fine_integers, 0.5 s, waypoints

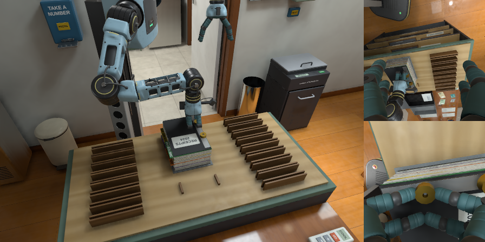R 359 -356 103, 1 1 -100, 27 -96 0, 18, tips 19 -16 110, 19 18 110, -19 7 105, -19 -7 105. L 419 -71 372, 5 -23 -97, 97 23 0, 112, tips 19 66 131, 19 -66 131, -19 -66 131, -19 66 131. Base. Camera 449 -1105 768, -14 75 -65, 99 16 -2
35945,-35568,10302,-31071,-4302,-106,1825,1857,-1598,11004,1857,1846,10950,-1857,665,10489,-1857,-681,10471,41884,-7066,37164,18336,23143,-2170,11170,1857,6610,13104,1857,-6607,13105,-1857,-6607,13105,-1857,6614,13102,0,0,0

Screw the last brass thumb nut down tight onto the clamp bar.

36098,-34162,10349,-30127,9025,-49,2784,1857,-2226,10958,1857,2408,10907,-1857,1218,10454,-1857,-1233,10435,41817,-7081,37186,18385,23099,-2115,11170,1858,6610,13104,1857,-6607,13105,-1857,-6607,13105,-1857,6614,13101,-33,55,-2
